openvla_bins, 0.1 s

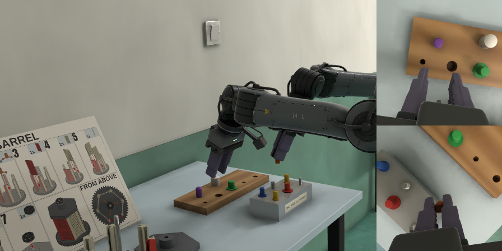R 245 79 1286, -34 93 16, -22 -24 95, 12. L 74 116 1237, -23 85 47, 67 -21 71, 31. Base. Camera 490, -7 -97 -21

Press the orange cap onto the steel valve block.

139 129 117 125 125 126 0 120 132 135 128 127 127 83 128 128 128
